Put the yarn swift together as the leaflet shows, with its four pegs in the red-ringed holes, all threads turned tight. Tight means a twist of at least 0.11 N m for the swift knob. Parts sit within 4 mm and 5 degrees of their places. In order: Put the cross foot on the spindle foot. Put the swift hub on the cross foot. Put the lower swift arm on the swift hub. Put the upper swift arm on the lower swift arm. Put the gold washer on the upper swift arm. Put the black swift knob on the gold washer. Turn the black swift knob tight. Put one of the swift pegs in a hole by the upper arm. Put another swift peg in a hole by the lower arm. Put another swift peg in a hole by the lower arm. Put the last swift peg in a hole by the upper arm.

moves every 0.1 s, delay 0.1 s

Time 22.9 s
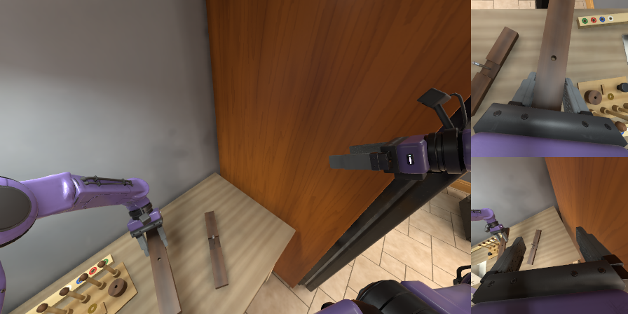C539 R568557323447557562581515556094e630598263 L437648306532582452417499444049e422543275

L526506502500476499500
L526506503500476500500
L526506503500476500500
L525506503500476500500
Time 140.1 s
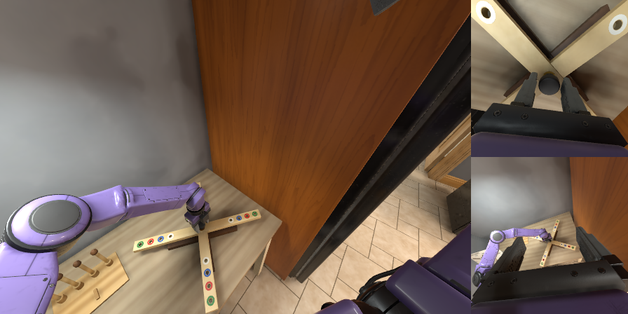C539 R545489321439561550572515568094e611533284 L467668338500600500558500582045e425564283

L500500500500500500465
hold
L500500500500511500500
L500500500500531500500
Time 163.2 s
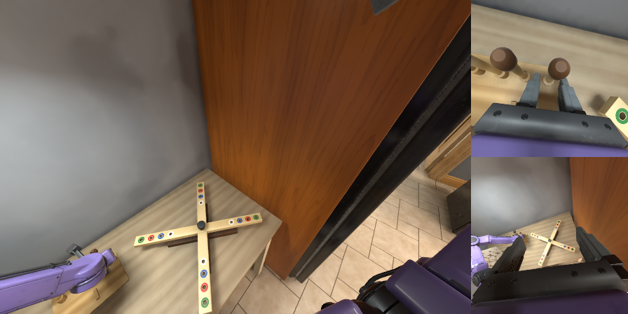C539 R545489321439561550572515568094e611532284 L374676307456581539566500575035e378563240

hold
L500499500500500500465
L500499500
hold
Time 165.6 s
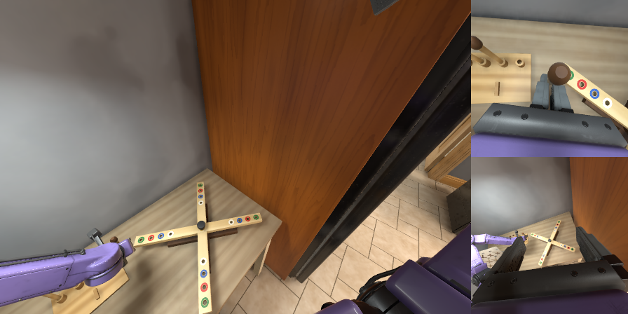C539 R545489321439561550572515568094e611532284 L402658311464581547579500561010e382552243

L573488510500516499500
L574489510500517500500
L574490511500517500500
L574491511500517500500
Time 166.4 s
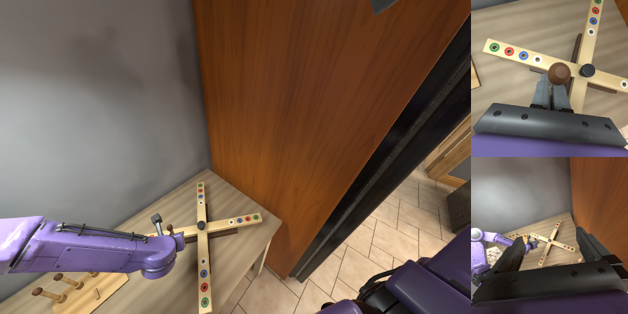C539 R545489321439561550572515568094e611533284 L450652319483581556596500528010e402547266

L574495513500517499500
L573496514500517500500
L573499515500516500500e544508523
L573500517501515499500e546510521
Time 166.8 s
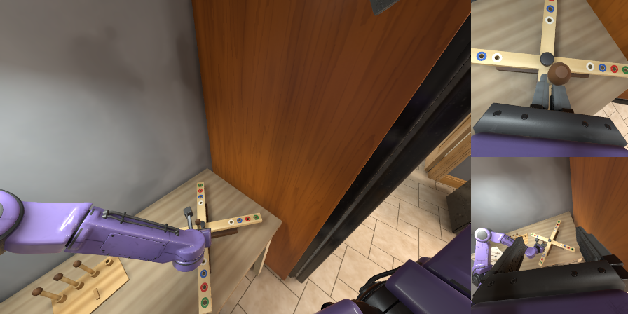C539 R545489321439561550572515568094e611533284 L474650323494581558600500510010e415549275

L572503519501513499500
L571505521501512499500
L568509522500510500500
L564510522500508499500
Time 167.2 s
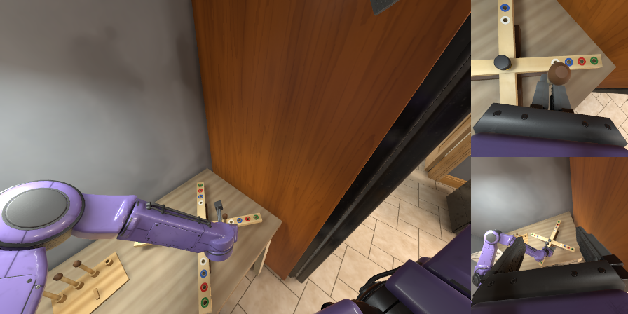C539 R545489321439561550572515568094e610532284 L498652329503581559600500495010e430553282

L555510520500507499500
L543508516501505499500
L526504511
hold
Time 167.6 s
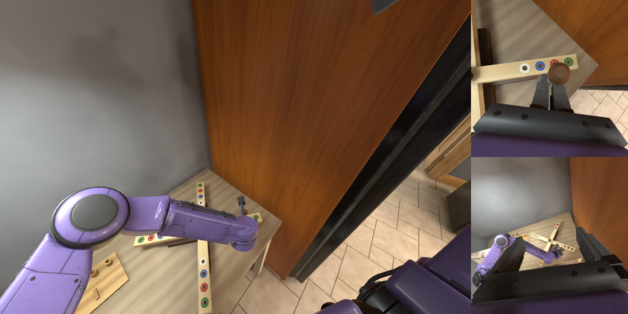C539 R545489321439561550572515568094e610532284 L515655335507581558599500487010e444561285

L502500503
hold
hold
hold
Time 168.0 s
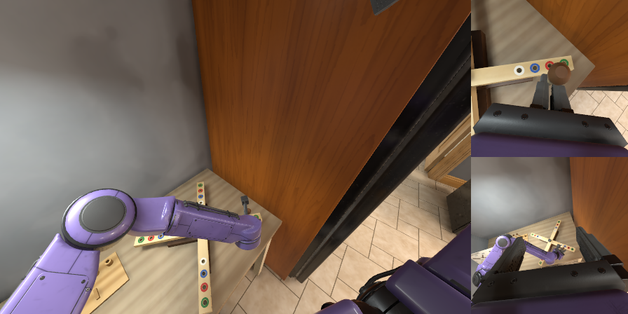C539 R545489321439561550572515568094e611532284 L517655336508581558599500487010e446563286

L501502511
L503503522
L504505530500501500500
L504506531500501500500e504522503
L503508524e501521502
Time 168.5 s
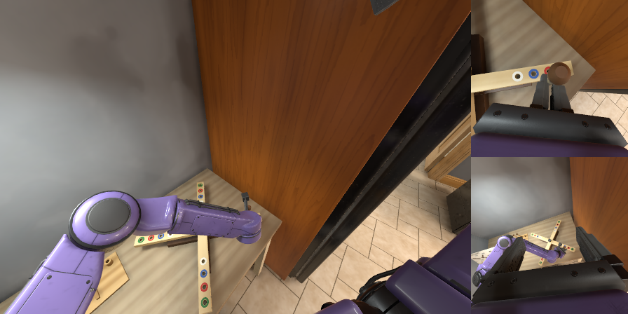C539 R545489321439561550572515568094e611533284 L518656342508581558599500487010e448565286

L503509517e503520502
L501510509e501515501
L501510504e500515501
L500510501e498515501
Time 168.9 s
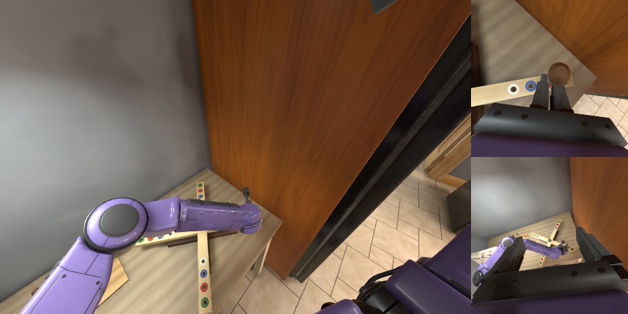C539 R545489321439561550572515568094e610532284 L519659348508581558599500486010e448572286

L500510500e498513501
L500509501e499511500
L500509500
L499508501
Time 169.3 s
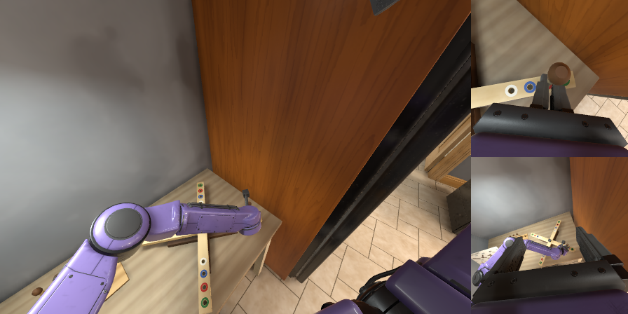C539 R545489321439561550572515568094e611533284 L519662349508581558599500486010e448576287

L499507501
hold
hold
hold
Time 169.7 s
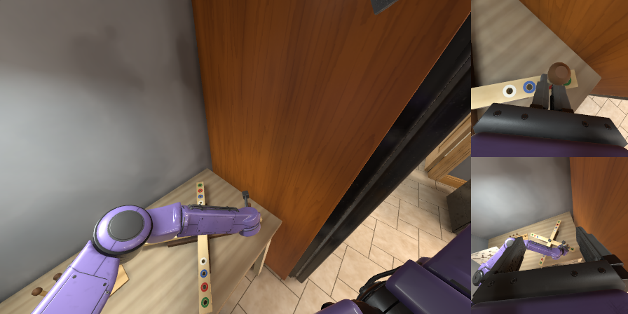C539 R545489321439561550572515568094e610532284 L519664349509581558599500486010e448578287

L500500500
hold
hold
L500500500500500500521
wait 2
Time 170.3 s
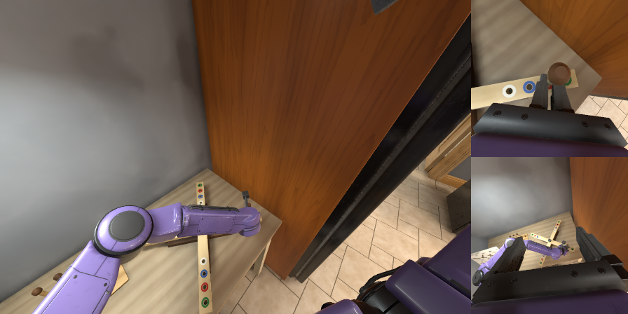C539 R545489321439561550572515568094e610532284 L519665349508581558599500486027e448578287

hold
L499496493
L497488481
L495475471
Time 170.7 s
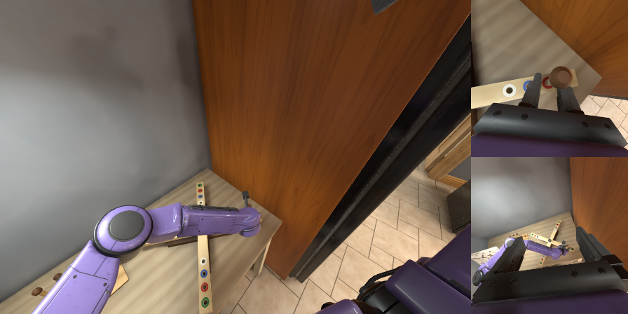C539 R545489321439561550572515568094e610532284 L519664348508581558599500486031e448578287

L494462465
L485455471499500500500
L470456483498501501500
L454464500497502501500
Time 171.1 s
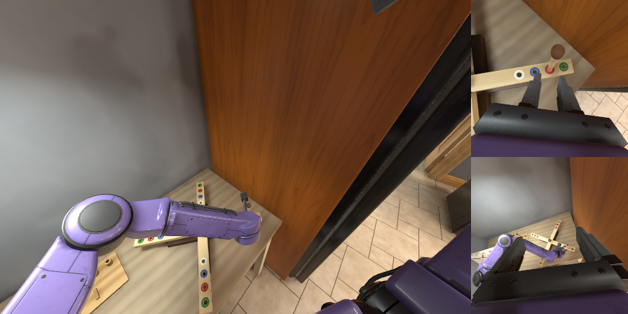C539 R545489321439561550572515568094e610532284 L516652338509581558599499486031e442568286

L442476514497503501500
L436486523497503500500
L433491527497503500500
L432493526497502500500
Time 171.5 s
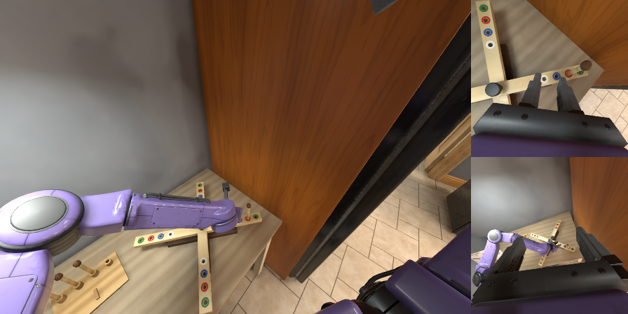C539 R545489321439561550572515568094e611532284 L498645342510583555599500483031e426560283

L431493522
L429494516500499500500
L428495509502498500500
L427497502503496500500
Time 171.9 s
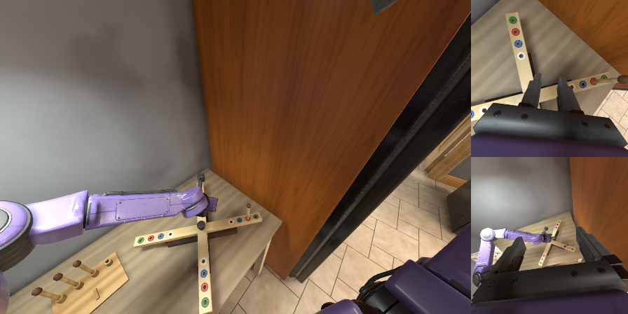C539 R545489321439561550572515568094e610532284 L475642349510584554598500482031e410559276

L427499496505494500500
L428500491506492499500
L429500485508490499500
L430501480508489499503
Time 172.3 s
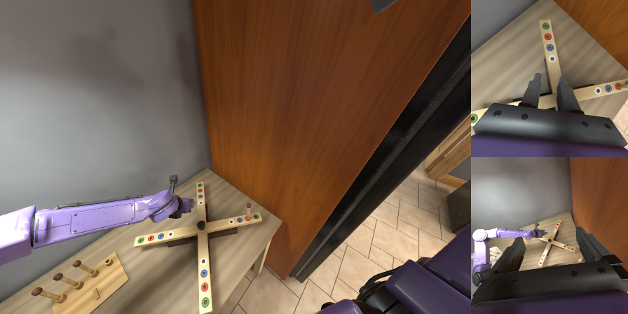C539 R545489321439561550572515568094e611532284 L451642348507580559599500488031e395559265

L431502476509488500500
L432504472508487500500
L433506469507485501500
L435507465506483501500
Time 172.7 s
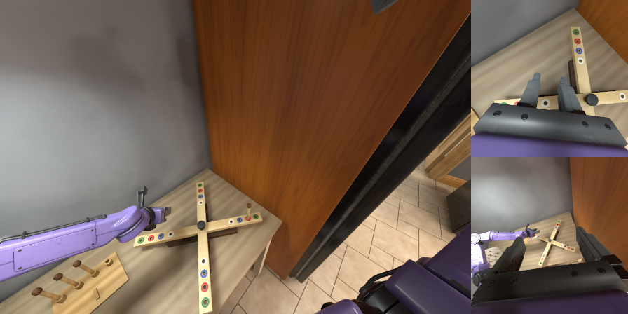C539 R545489321439561550572515568094e611532284 L428642340499574567600500502034e382562249

L437509462504481501500
L439511458502480501500
L442514454500478500500
L446516451498477500500
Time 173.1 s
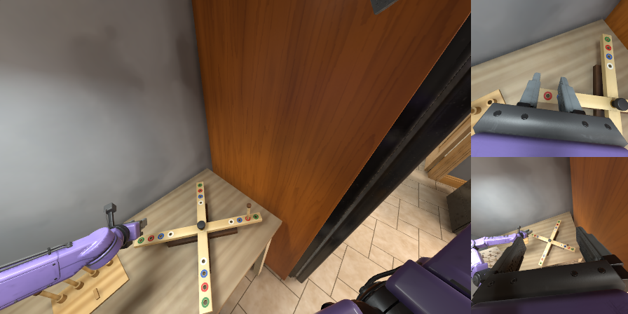C539 R545489321439561550572515568094e611532284 L408645327484571569597500522034e374568230

L451517449497476499500
L455518449495476498500
L459518449494476498500
L462519449494476497500
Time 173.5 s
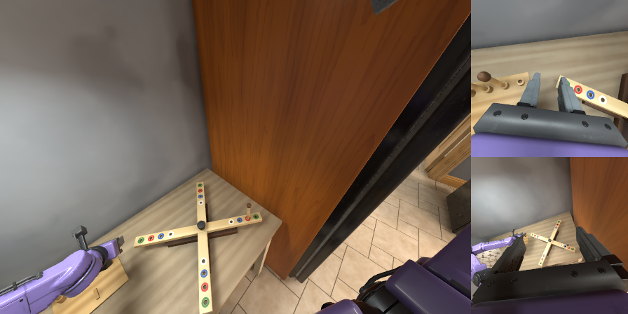C539 R545489321439561550572515568094e611532284 L392651311469573560588499547034e372573214

L463520450494476497500
L465523455495477497500
L467527463495480497500
L472530477496486498500
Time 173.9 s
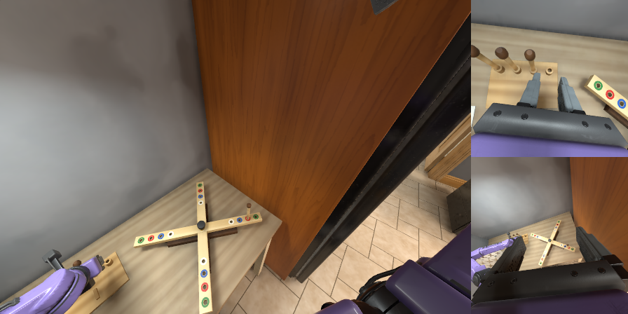C539 R545489321439561550572515568094e611532284 L380657295458578546573499568034e373579201

L478532492498492499500
L485527501
L492517504
hold
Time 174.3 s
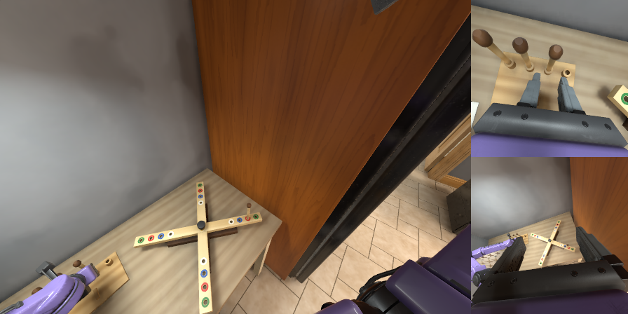C539 R545489321439561550572515568094e611532284 L373667292454579540566500575034e373578203

hold
L500500499
hold
L499501501
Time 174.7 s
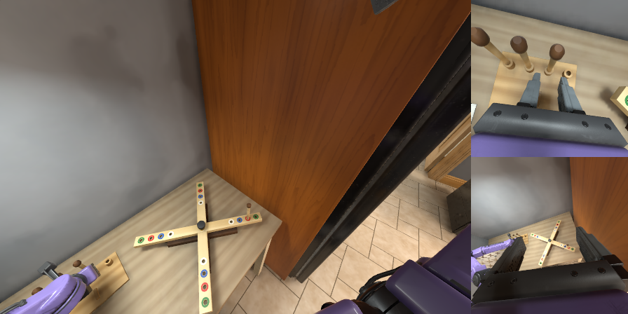C539 R545489321439561550572515568094e610532284 L372668292454579540566500575034e372578205

L495508504
L491515508499500499500
L488518510
L486517511
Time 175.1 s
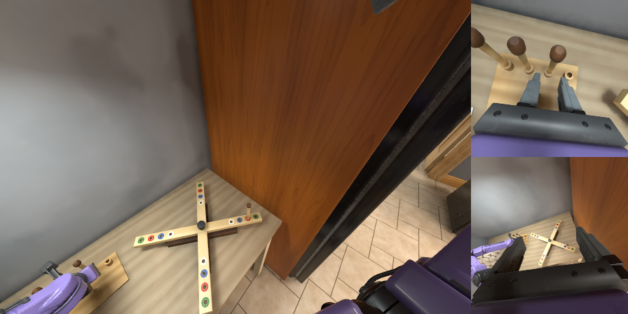C539 R545489321439561550572515568094e610532284 L370671294455580540566500575034e372577207

L486513512
L487510511
L492506508
L496503504
